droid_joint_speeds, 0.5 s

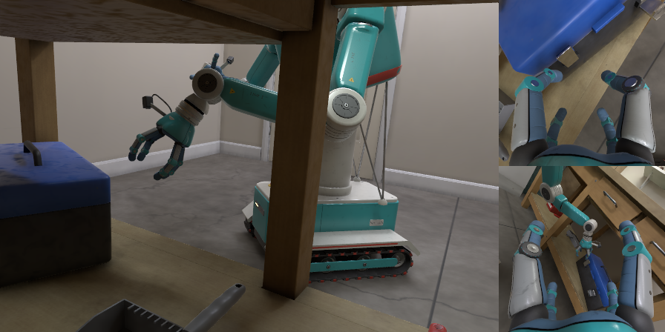R joints 30 39 -25 120 107 -45 27, 406 -46 358, 3 100 -7, 100 -3 2, 126, tips 0 -73 123, 72 0 123, 0 72 123, -72 0 123. L joints 32 33 -7 98 19 -71 138, 602 359 171, 58 5 -81, 40 -89 23, 76, tips 0 45 124, 45 0 124, 0 -45 124, -45 0 124. Torso joints 87. Camera 596 1187 366, -25 -94 -22, -97 24 6

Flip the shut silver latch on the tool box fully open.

[0.00, 0.00, 0.00, 0.00, 0.00, 0.00, 0.00, 0.00, 0.000, 0.000, 0.000, 0.000, 0.000, 0.000, 0.000, 0.000, 0.000, 0.000, 0.000, 0.000, 0.01, -0.01, 0.00, -0.02, -0.02, 0.02, 0.01, 0.39, 0.000, 0.000, 0.000, 0.000, 0.000, 0.000, 0.000, 0.000, 0.000, 0.000, 0.000, 0.000, 0.000]
